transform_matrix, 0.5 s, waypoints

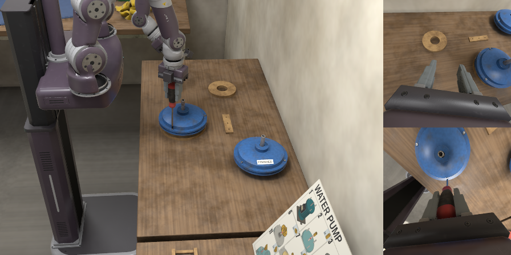R 328 -70 195, -1 0 -100, 86 -51 -1, 31. L 367 250 170, 68 -25 -69, -34 -94 0, 48. Base. Camera 261 -1403 1080, 8 79 -61, 100 -9 2
right matrix: 0.514 0.858 -0.011 0.328 0.858 -0.514 -0.005 -0.070 -0.009 -0.007 -1.000 0.195; gripper: 0.031
left matrix: 0.650 -0.344 0.678 0.367 -0.241 -0.939 -0.245 0.250 0.721 -0.004 -0.693 0.170; gripper: 0.048
base: 0.000 0.000 0.000

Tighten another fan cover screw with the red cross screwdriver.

right matrix: 0.758 0.652 -0.011 0.328 0.652 -0.758 -0.003 -0.072 -0.011 -0.005 -1.000 0.194; gripper: 0.001
